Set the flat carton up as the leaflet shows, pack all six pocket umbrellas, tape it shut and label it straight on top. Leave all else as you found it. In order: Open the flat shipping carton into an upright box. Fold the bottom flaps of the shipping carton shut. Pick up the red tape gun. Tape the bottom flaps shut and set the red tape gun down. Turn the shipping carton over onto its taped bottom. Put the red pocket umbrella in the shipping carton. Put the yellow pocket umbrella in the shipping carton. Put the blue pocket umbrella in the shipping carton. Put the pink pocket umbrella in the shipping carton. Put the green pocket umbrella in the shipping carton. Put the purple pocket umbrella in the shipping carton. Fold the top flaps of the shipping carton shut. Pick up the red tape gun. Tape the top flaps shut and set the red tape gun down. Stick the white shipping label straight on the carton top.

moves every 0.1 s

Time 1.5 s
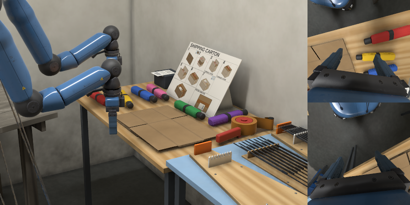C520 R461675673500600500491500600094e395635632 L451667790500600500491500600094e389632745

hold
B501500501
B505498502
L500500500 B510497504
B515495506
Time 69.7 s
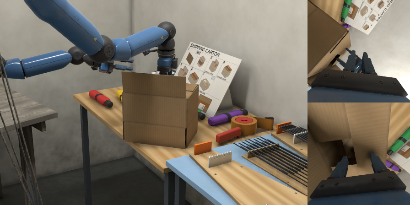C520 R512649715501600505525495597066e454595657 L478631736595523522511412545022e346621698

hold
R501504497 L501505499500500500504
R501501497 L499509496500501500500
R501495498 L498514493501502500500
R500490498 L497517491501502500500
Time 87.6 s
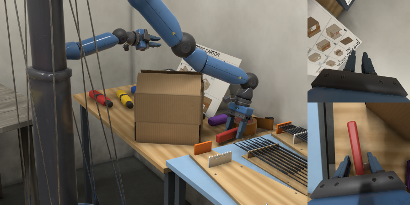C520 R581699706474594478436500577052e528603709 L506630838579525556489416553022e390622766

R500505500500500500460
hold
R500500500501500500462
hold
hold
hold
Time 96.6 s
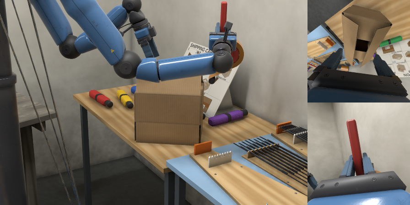C520 R564582699512466593599500487026e477606648 L500620718537593494514501599094e414611736

hold
hold
R500503503 L499507502500500502500
R500508508 L499516505501500504500
R501514514 L500526508502500506500
R502520518 L500534509502500508500
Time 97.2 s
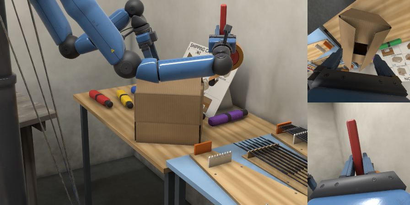C520 R565586702512466593599500487026e477606650 L500627719531595495514500599094e414611736

R502523520 L500534506501500506500
R501524522 L500530503500500503460
R501525522 L499525502500500501460
R501525521 L499522501501500500460
R499525518 L499521500
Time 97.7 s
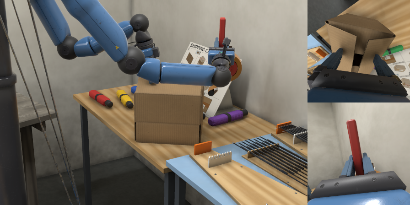C520 R566601714512466593599499487026e481603655 L501642721526597496514500599092e412613738

R497525513 L499520500500500500460
R494521508 L499516500500500500472
R491514504 L499512500
R488507502
R488500502 L499507499
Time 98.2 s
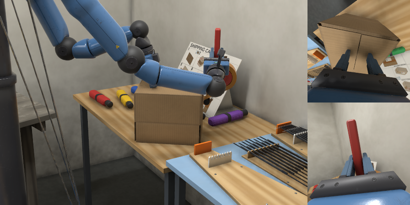C520 R562610718512466593599500487026e479604656 L501648722526596497514500599051e410613738

R491496502
R493492502 L499507500
R495488501
R497485501
R498483501
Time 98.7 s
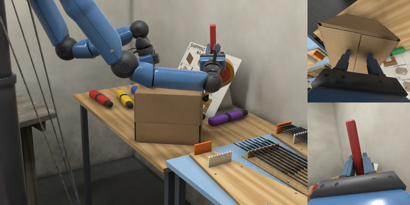C520 R559606718512466593599496486026e474608656 L501648721526597497514500599051e410613738

R498482501
R498483501500499503500
R496484502500499502500
R493485502501499500500
R491487502501499499500
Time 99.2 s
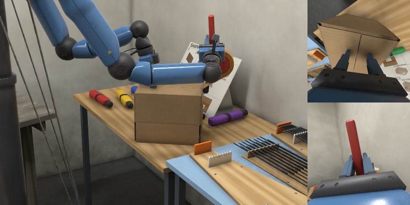C520 R557597719510466594599493487026e471609656 L501648721526597497514500599051e410613738

R488490502500499498500
R487493503499500497500
R485496503499500496500
R484498503500500495500
R483499503500500495500
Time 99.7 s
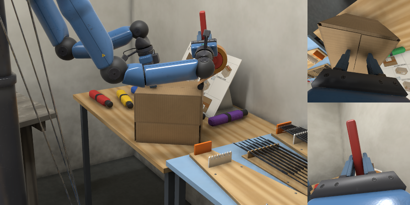C520 R549594720508467594598487487026e465613656 L501648721526596497514500599051e410613738

R482501503500500496500
R481501503500499497500
R480501503500499498500
R480502503499500498500
R482502503 L499507500500500501460
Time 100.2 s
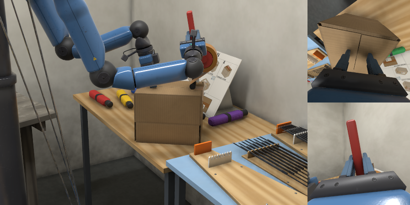C520 R537594721506467594597481487026e455617655 L501648721526596497514500599051e410613738

R486502503500500499500 L499505500500500501460
R491502502 L499502501499500501460
R496502501 L502498503496500503500
L506493504491501505465
L512492509485502508500
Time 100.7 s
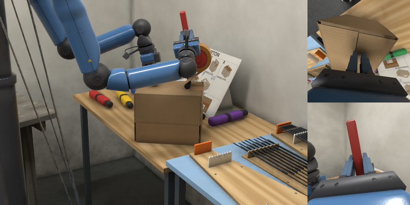C520 R533594722506466594597480487026e450618655 L502646722522597490514507599006e413612739

L516495514479503512500
L520497516475503513500
L520498517475503513500
L517499516478503512500
L514502513482503510500
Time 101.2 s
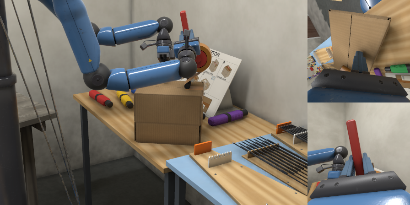C520 R533594722506466594597480487026e450618655 L511645731498586449513551585000e433599752

L508507508488502506500
L503511503494501503500
L501510500
L500509500
hold
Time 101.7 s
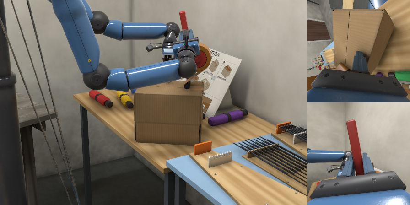C520 R532594722506466594597480487026e450618655 L514647733492578438511562578000e441590756

L500509500501499501500
hold
hold
R498502501
R493502501499500499500
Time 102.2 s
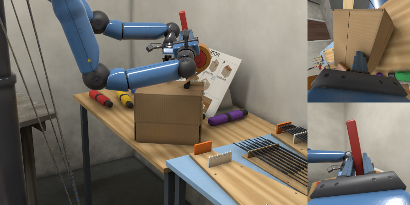C520 R532594722506466594597480487026e450618655 L514647733492578438511563577000e441590757

R486502502499500498500
R479502504499500498500
R475502505499499498500
R473502505499499497500
R473502505500500497500
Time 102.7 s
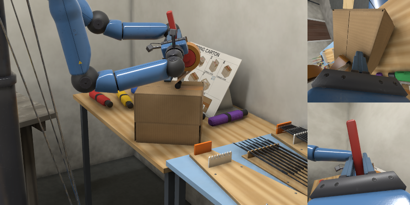C520 R521594724504467594596476487026e439621654 L514647733492578438511562577000e441590757

R474502504500500497500
R474502504499499497500
R474502504499499497500
R474503504499500497500
R473503504499500497500
